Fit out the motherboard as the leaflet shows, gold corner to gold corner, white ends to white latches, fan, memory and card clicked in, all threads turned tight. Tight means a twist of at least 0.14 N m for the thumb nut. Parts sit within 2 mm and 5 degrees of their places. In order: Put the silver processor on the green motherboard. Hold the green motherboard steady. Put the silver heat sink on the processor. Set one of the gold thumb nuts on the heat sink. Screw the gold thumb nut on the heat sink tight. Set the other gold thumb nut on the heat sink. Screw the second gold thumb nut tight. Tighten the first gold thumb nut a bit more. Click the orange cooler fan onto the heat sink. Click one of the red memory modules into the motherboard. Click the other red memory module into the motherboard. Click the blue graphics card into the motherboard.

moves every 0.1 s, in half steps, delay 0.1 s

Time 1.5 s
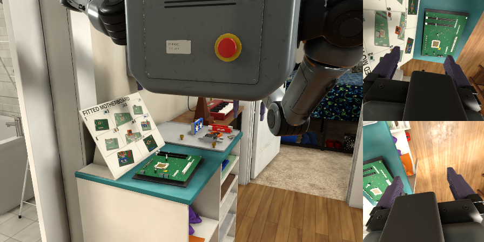C517 R569581532500600500592500461094e578556447 L469557552500600500592500461094e417468505

hold
R500496500 L500496500
R500484500e500484500 L500484500e500484500
R500470500e500468500 L500470500e500468500
R499456502e500458500 L499456502e500458500
R500450500e499456502 L500448500e499456497
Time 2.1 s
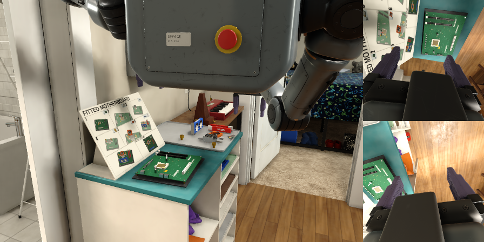C517 R569576532500600500592500461094e578552447 L469552552500600500592500461094e417465505

R500450500e499456502 L500450500e500456500
R500456500e500458500 L500456500e500458500
R500460500e500460500 L500460500e500460500
R500460500e500460500 L500462500e500460500
R500462500e500460500 L500462500e500460500
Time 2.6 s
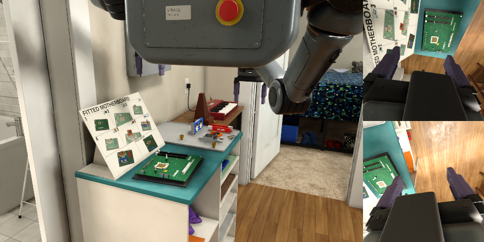C517 R569563532500600500592500461094e578541448 L469539552500600500592500461094e417453505

R500462500e500460500 L500462500e500460500
R500464500e501462498 L500464500e500460500
R500470500e501462498 L500470500e501464503
R500484500e501474496 L500482500e501476503
L500496500
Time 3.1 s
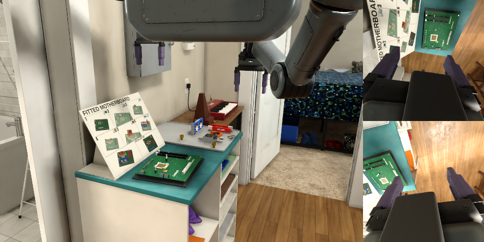C517 R569553532500600500592500461094e578528447 L469529553500600500592500461094e417441505

hold
hold
hold
hold
B500499502
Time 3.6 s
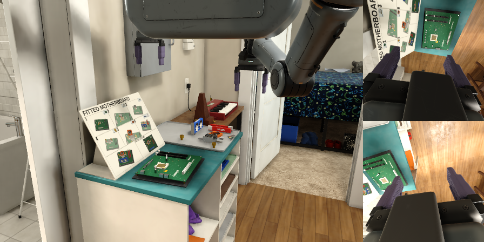C517 R569554532500600500592500461094e578529447 L469529553500600500592500461094e417441505

B501498506
B502496512
B503493518
B505491525
B506489531
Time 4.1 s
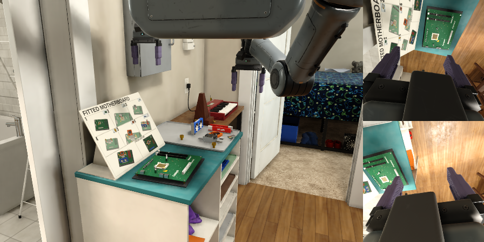C517 R565554535500600500594500466094e579528450 L465529549500600500594500466094e415441499

B507487536
B507485541
B508483547
B510481552
B511480556
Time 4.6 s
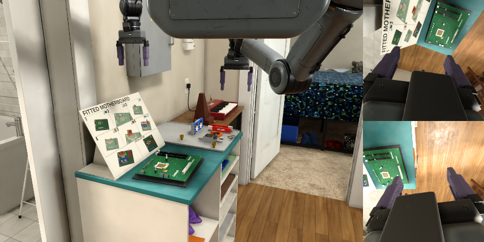C517 R553554541500600500598500482094e580528461 L451529539500600500598500482094e411441481

B512479561
B513477565
B513475569
B514474572
B515474575
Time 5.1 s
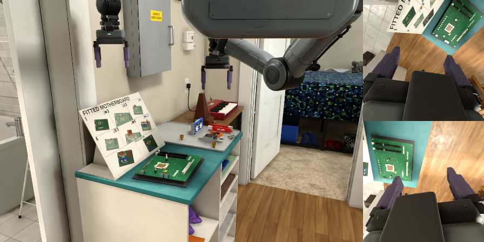C517 R533554547500600500600500508094e580528476 L435529519500600500600500508094e411441453

B515473577
B515472580
B516471582
B516471582
B517471583
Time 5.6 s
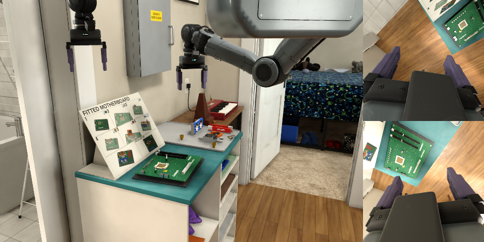C517 R507554547500600500592500538094e574528494 L423529491500600500593500538094e420441420

B517471584
B516471583
B516471582
B516471582
B516472580
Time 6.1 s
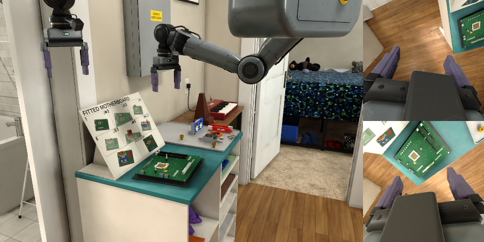C517 R482554539500600500576500565094e562528510 L420529459500600500576500565094e439441391

B515473578
R500500500 B515473576
B514474573
B514475569
B513477566
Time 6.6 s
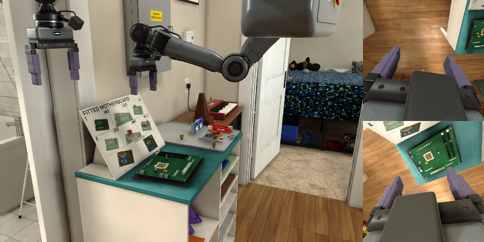C517 R463554526500600500554500584094e548528520 L426529431500600500554500584094e464441371

B512478562
B511479558
B510481553
B509483548
B508485543
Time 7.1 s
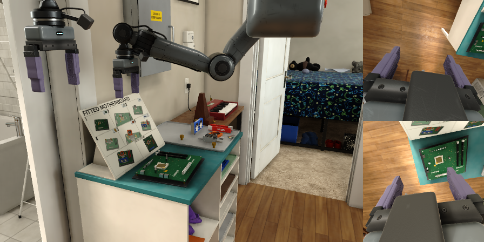C517 R451554512500600500534500594094e535528525 L436529411500600500535500594094e486441361

B506487537
B505488532
B505490526
B504493520
B502495514
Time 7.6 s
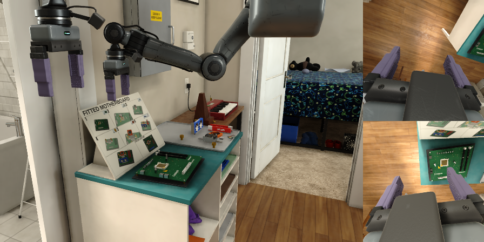C517 R446554504500600500524500597094e529528526 L442529403500600500524500597094e497441359

B501497508
hold
hold
hold
hold
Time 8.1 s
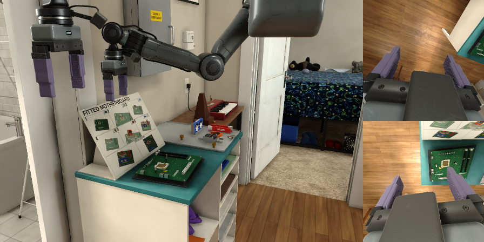C517 R446554503500600500522500598094e528529527 L443529401500600500522500598094e499441358

R508512509500502500460
R517526518500502500460
R532546531500504500460
R541562543498506499500
R549574550499508497469
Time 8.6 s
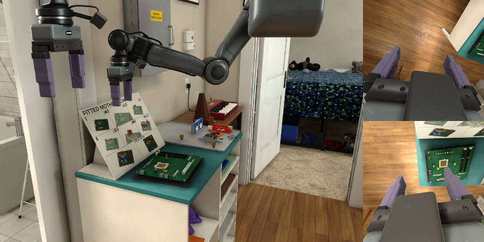C517 R452563509500600499525500597068e536535530 L443529401500600500522500598094e499441358

R550576552501508498500
R552574555501508498500
R555572556499510497500
R558570559499512497500
R560566562499512497500
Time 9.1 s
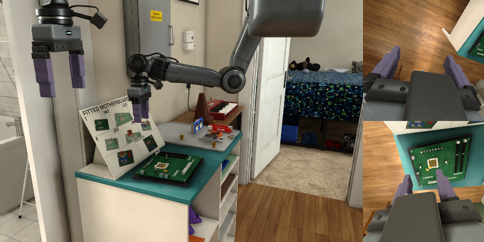C517 R465582523502600499533500594052e550542536 L443529401500600500522500598094e499441358

R563560565499514497500
R565554565499516497500
R568548569501518496500
R567544570501518496500
R571538574499520496500
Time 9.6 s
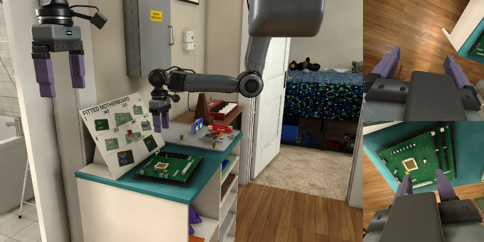C517 R485598544505600497548500588052e572548540 L443529401500600500522500598094e499441358

R572532574499522496500
R572526574500524494500
R572520574500524494500
R572518574500524494500
R574518575500526494500
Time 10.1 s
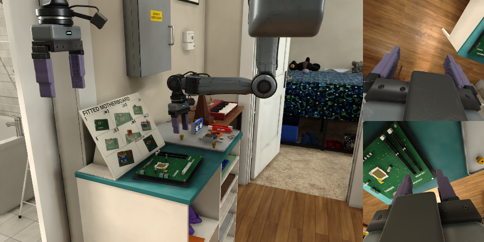C517 R505605565509599495567498575052e586548539 L443529401500600500522500598094e499441358

R576516577502526494500
R576514577502524494500
R574516575501524492500
R574516575501526492500
R574516577502526492500
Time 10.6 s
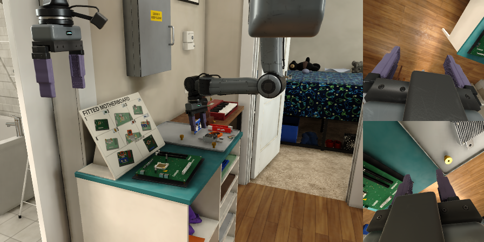C517 R526610586514599492583493556052e591547537 L443529401500600500522500598094e499441358

R576516577502524492500
R576516577502524492500
R574516577502526492500
R574516575502526492500
R574514575502524492500
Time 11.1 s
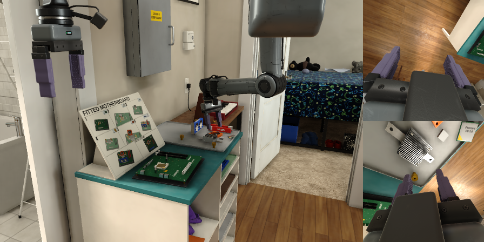C517 R546614607518598490593486534052e590547542 L443529401500600500522500598094e499441358

R572516574504522493500
R569520571504522493500
R561528558502520492500
R550536541502514494500
R534540519503508499500
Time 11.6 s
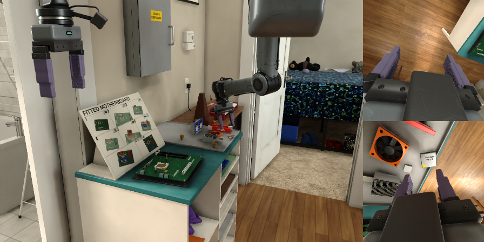C517 R564621625522597488597480516052e588547551 L443529401500600500522500598094e499441358

R518536504
R507522498501500498500
R500506500501500498500
hold
hold
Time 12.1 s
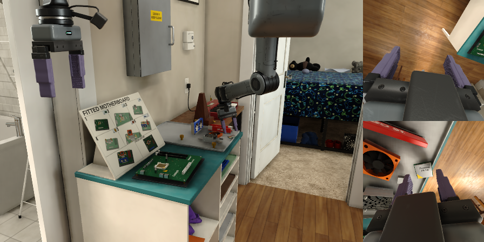C517 R566626625522597488597479514052e587547552 L443529401500600500522500598094e499441358

R504514499
R507526498502500501500
R507528498
R506524496
R503514499
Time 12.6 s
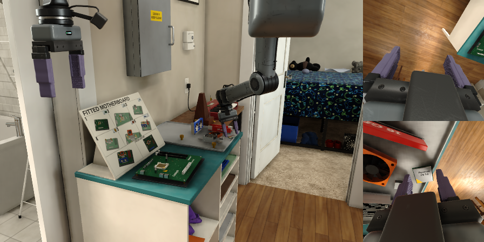C517 R568632625522597489597480514052e586547552 L443529401500600500522500598094e499441358

hold
hold
R500500500501500498494
hold
R500500500500500500500
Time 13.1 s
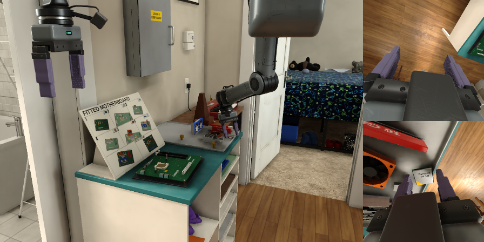C517 R568632625523597489597479514052e586547552 L443529401500600500522500598094e499441358

hold
R500500500500500500494
hold
R500500500500500500494
hold
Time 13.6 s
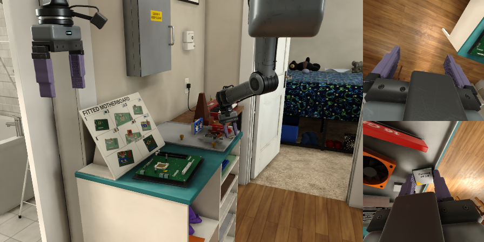C517 R568632624523597489597479514039e586547552 L443529401500600500522500598094e499441358

R500496500
R498478499
R495456496500498500500
R482440479499492502500
R467436460499488504500
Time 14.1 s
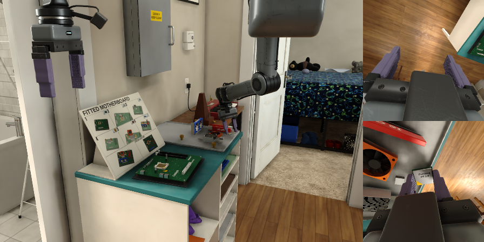C517 R566624623522597490597480516039e590547549 L443529401500600500522500598094e499441358

R450454440496482505500
R438478427496478507500
R433494421496476507500
R431500421498476508500
R431500423498474508500
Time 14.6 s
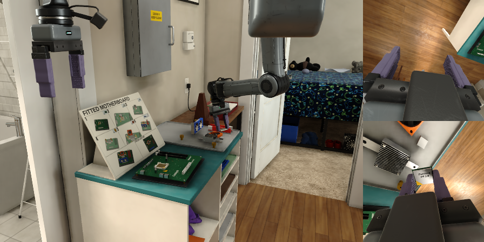C517 R552617605519598492593485534039e593547540 L443529401500600500522500598094e499441358

R433500423498474508500
R433500423498476508500
R431500421498476508500
R433500421498476508500
R433500423498476508500
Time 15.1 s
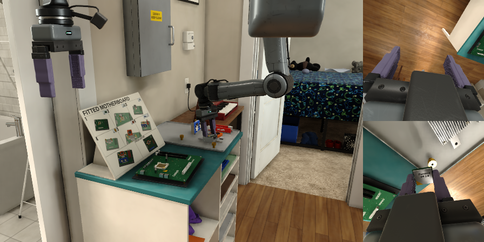C517 R531617581513599494581493558039e596546533 L443529401500600500522500598094e499441358

R432500425499474508500
R430500424499474508500
R433500423500476506500
R433500423500476506500
R433500423500474506500
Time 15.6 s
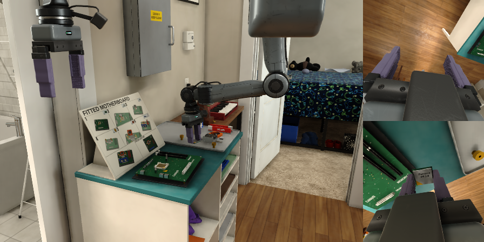C517 R512617560508600497565497576039e593547536 L443529401500600500522500598094e499441358

R431500421500474506500
R433500423500476506500
R433498423500476506500
R433500423500474506500
R433502423500474506500
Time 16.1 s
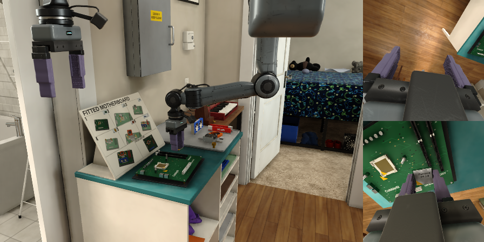C517 R494618538503600499545499589039e581548539 L443529401500600500522500598094e499441358

R441510430501478504500
R448520441501482504500
R465532459499486504500
R482536477499492502500
R494524492
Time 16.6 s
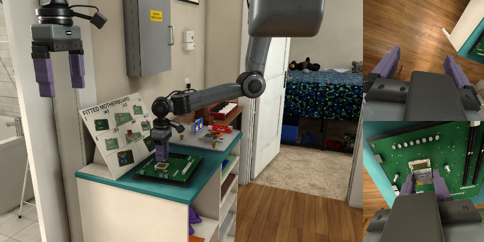C517 R482624524500600500531500595039e569547537 L443529401500600500522500598094e499441358

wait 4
R500500500
hold
hold
R500508500
R498514499
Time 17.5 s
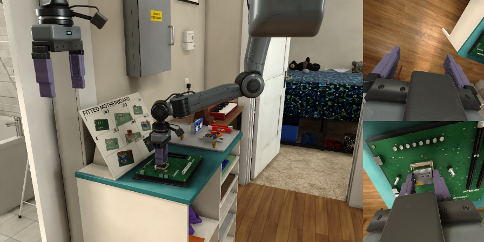C517 R482625524500600500531500595039e568547536 L443529401500600500522500598094e499441358

R498514499
R498512499
hold
R500502500
hold
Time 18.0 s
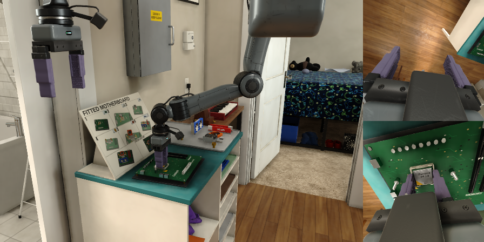C517 R482628524500600500531500595039e567547536 L443529401500600500522500598094e499441358

hold
R500502500500500500529
hold
hold
hold
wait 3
